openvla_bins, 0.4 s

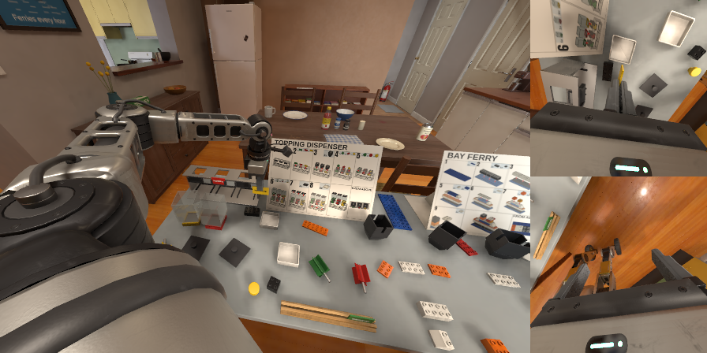R 347 320 112, 0 79 61, 71 44 -56, 110. L -17 33 606, 1 79 61, -17 60 -78, 2. Base. Head 45 38. Camera 581, 0 -79 -61

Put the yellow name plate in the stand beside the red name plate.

128 128 128 128 128 128 255 84 89 170 127 126 128 0 128 128 128 128 128
